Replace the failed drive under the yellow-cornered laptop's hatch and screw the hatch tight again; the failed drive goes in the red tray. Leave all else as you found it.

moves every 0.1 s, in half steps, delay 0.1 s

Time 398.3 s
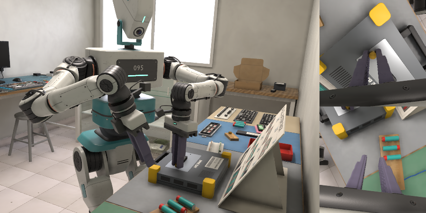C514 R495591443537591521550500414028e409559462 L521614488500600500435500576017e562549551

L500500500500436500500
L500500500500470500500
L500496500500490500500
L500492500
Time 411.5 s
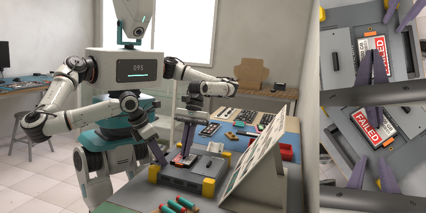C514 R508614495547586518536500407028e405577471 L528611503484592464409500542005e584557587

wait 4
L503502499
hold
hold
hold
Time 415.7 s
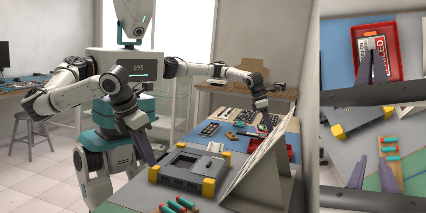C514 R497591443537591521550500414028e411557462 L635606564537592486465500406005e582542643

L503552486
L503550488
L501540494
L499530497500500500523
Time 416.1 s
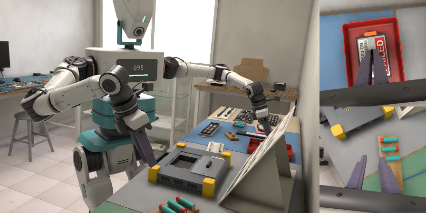C514 R497591443537591521550500414028e411557462 L635617561537592486465500406005e583545640

L500516500
L500508500
hold
hold
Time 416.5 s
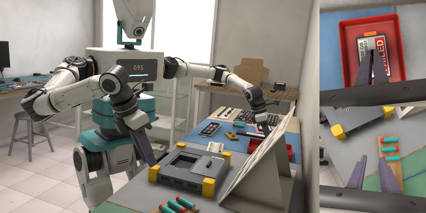C514 R497591443537591521550500414028e411557462 L635620561537592486465500406013e583546639

hold
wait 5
L501498503
hold
hold
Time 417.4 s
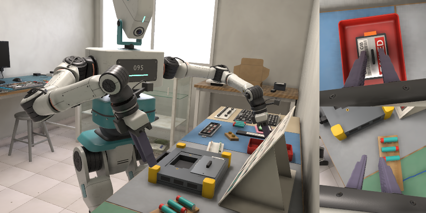C514 R497591443537591521550500414028e411557462 L635620561537592486465500406028e583546640

hold
L501470498
L502438504500502500500
L508420530507512495500
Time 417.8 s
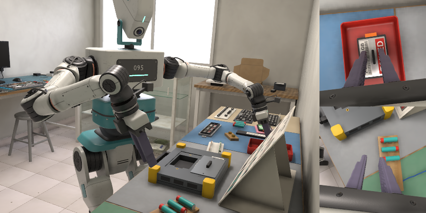C514 R497591443537591521550500414028e411557462 L636615561537592486465500407028e583546640

L516420557517524491500
L526444587525536489500
L534472609530544487500
L537488620533548487500
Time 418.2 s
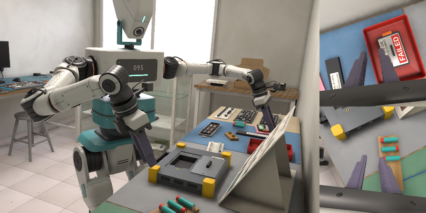C514 R497591443537591521550500414028e411557462 L640601576541590490446516417028e579540648

L534492621533550491500e458476561
L532494622532552500500e461486547
L532496622532552509500e469488533
L530500621529554517500
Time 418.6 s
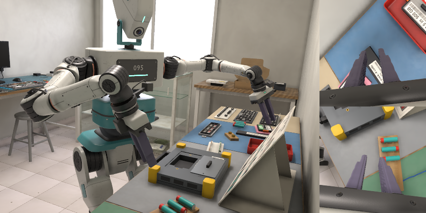C514 R497591443537591521550500414028e411557462 L647599603542591496421535450028e570535661

L528502620526554524500
L525504613520554530500
L523506605516552532500
L516506588513544530500
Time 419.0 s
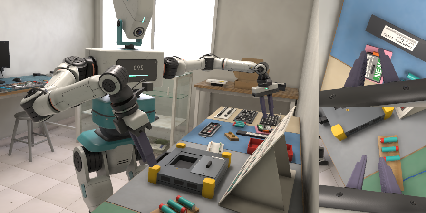C514 R497591443537591521550500414028e411557462 L653600629523597498403522491028e569534662

L513504570508536523500
L514502561505530519500
L509508553506526517500
L504524533505518512500
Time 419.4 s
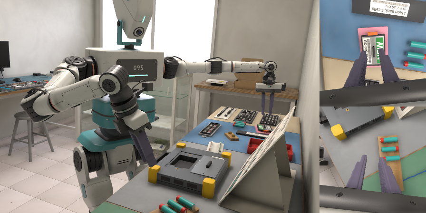C514 R497591443537591521550500414028e411557462 L656601644504600498402504517028e577538651

L504530516504508505500
L502518508
hold
L502500501500500500500
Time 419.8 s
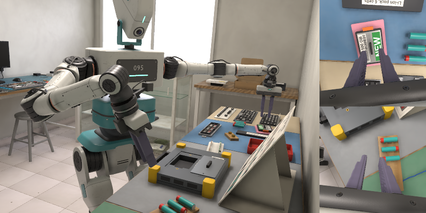C514 R497591443537591521550500414028e411557462 L657605647500600500403500523028e581541644

hold
R500500500
L500506500
L503526502
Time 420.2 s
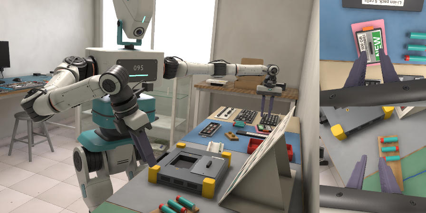C514 R497591443537591521550500414028e411557462 L657605648500600500403500523028e582541643

L507546504
L508552502
L505548503
L503538502
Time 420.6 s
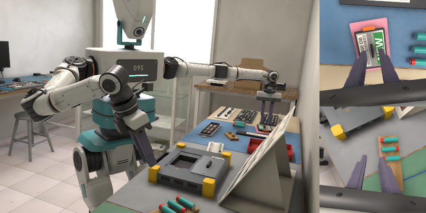C514 R497591443537591521550500414028e411557462 L658615648500600500403500523028e583543640

L502528501501500498472
L500516500
L500506500500500500500
hold
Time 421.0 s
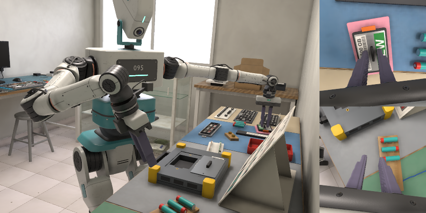C514 R497591443537591521550500414028e411557462 L658620648501600500403500523009e584546639

hold
L500500500
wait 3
L500470500
L499440497
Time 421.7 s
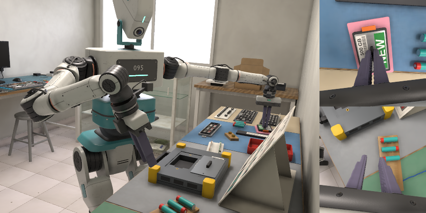C514 R497591443537591521550500414028e411557462 L658620648500600500403500523005e584546638

L487434486
L473440471
L464446463
L449464448499502502500
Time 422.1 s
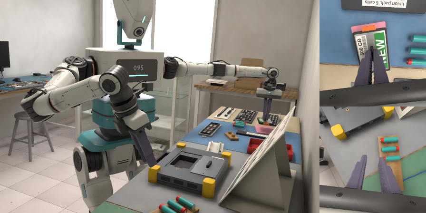C514 R497591443537591521550500414028e411557462 L656607645501600501403500523005e580541647

L436486431499504502500
L424496419499504502500
L417498411497504501500e472486537
L415498407497504501500
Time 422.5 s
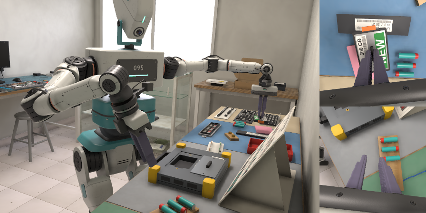C514 R497591443536591521550500414028e411557462 L642603631501600501403500525005e572535658

L416498406497504501500
L416498406498504503500
L416498406498504503500
L416498406499506502500
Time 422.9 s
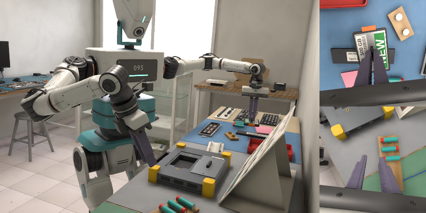C514 R497591443536591521550500414028e411557462 L624602611501600500404501528005e568533662

L416496406
L416496406499504502500
L416498406499504502500
L416498406497504501500
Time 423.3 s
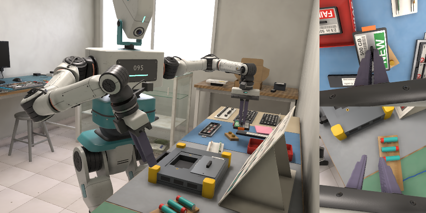C514 R497591443536591521550500414028e411557462 L605602591500600501405500531005e572535658

L415496407499504502500
L417496408499504502500
L418498407499504502500e543530414
L415498407499504502500e539524400
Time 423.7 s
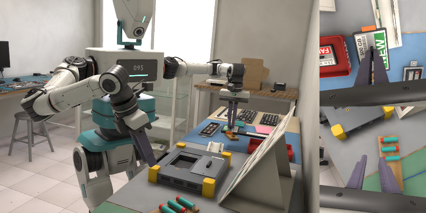C514 R497591443536591521550500414028e411557462 L586601571500600500406500534005e581542645

L417496408500504500500e534522393
L417496408498504499500
L417496408497504501500
L416498410499504502500
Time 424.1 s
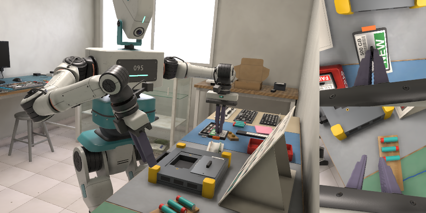C514 R497591443536591521550500414028e411557462 L568601550501600500407500537005e588547621

L415498407499504502500e493504371
L415498407500504500500e486486376
L417496408498504499500e473486378
L418496414497504501500e466480391
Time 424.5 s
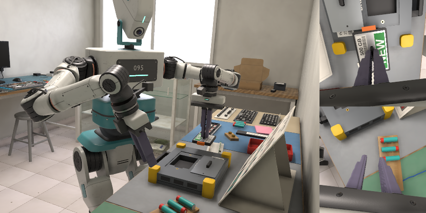C514 R497591443536591521550500414028e411557462 L549600530500600501408500540005e587548592

L426498420497504501500e465476408
L446508441e471488437
L471524470
L493526489
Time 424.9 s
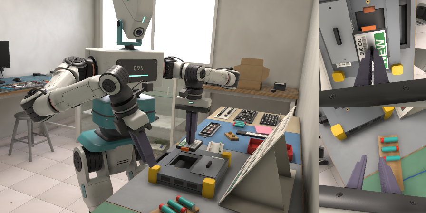C514 R497591443536591521550500414028e411558462 L533601513501600500409501542005e579544571

L499514497499502502500
hold
hold
L494508487
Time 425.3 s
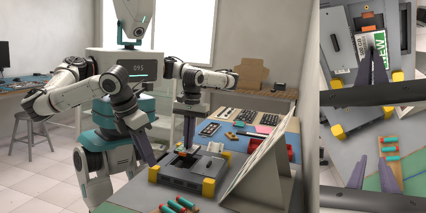C514 R497591443537591521550500414028e411557462 L532604512500600500410500543005e579546570

L487518474
L484524468
L485522470
L490520481
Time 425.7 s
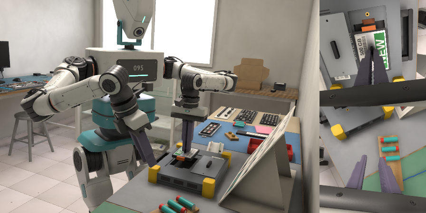C514 R497591443537591521550500414028e411557462 L530608507500600500410500543005e576547566

L497520494
L500520500
L500518500
L500512500
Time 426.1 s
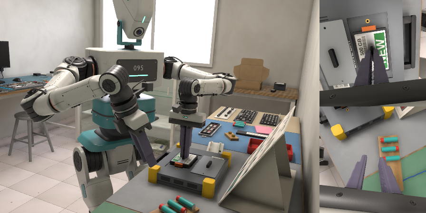C514 R497591443537591521550500414028e411557462 L528612505500600500410500543005e574550564

hold
hold
hold
L500508500
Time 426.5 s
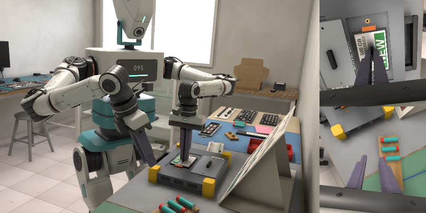C514 R497591443537591521550500414028e411557462 L528614505500600500409500543005e574551564

L500518500
L500522500
L500520500
L500518500
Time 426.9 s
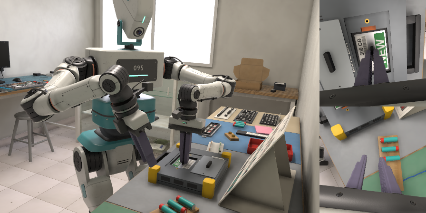C514 R497591443537591521550500414028e411557462 L529618505500600500410500543005e574552565

L500522500
L500530500
L500534500
L498538499
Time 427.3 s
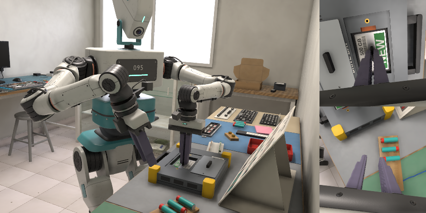C514 R497591443537591521550500414028e411557462 L529618505501600500410501543005e574553564

hold
L500528500
L500516500
L498504499
L498496499
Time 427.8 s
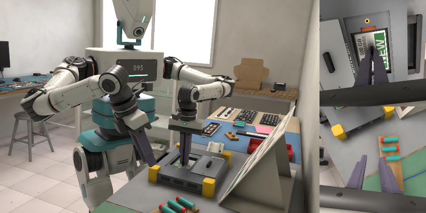C514 R497591443537591521550500414028e411558462 L529618505501600500410501543005e574553565

L498494499
hold
hold
L498494499499500502523
hold
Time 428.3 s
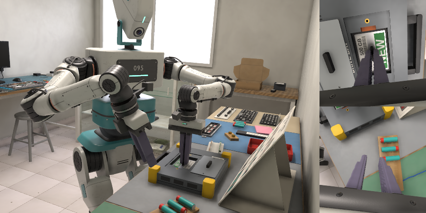C514 R497591443537591521550500414028e411557462 L529618505500600500410500543005e574553565

hold
hold
hold
hold
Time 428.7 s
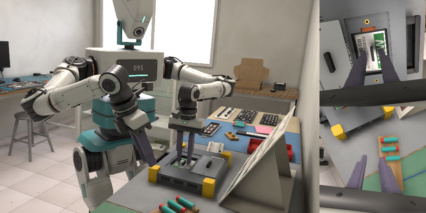C514 R497591443537591521550500414028e411557462 L528617505500600499410500543028e574552565

R509500508500496500500 L502484501
R526502524500492500500 L502454501
R544504539499486502500 L513436517499490497500
R560506553499480502500 L537436549498474496500
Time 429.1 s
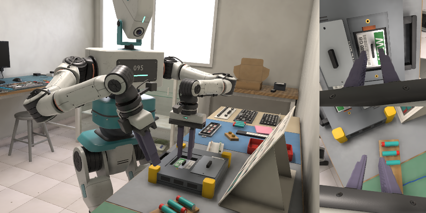C514 R501591446535591523554500416028e413558462 L529611505500600499409500542028e575550565

R570504563500476500500 L557452577495460497500
R572504567500474500500 L572476592493450496500
R572506567500476500500 L577492599495446497500
R572506567501476498500 L577496602494446499500
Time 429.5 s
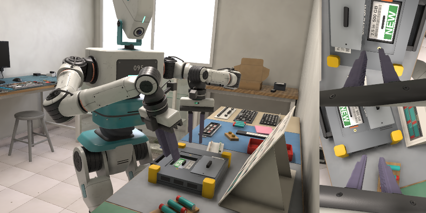C514 R516593460530591529569501427028e427558463 L542602522504600495401505511028e584545581

R571506566501476498500 L577498602494446499500
R572504564501476498500e579498527 L577498602494446499500
R573504565504476498500 L577500602496446500500
R572506567504476498500 L576500604498446503500
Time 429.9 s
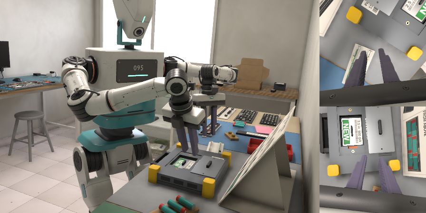C514 R532594474525590535581501441028e444557467 L559601545507599491405504470028e589544612

R568506562502476497500 L576502604499446506500
R564508557502478497500 L575502603499446506500
R549516544502484497500 L575502603501446505500
R525526521 L575504603503446506500
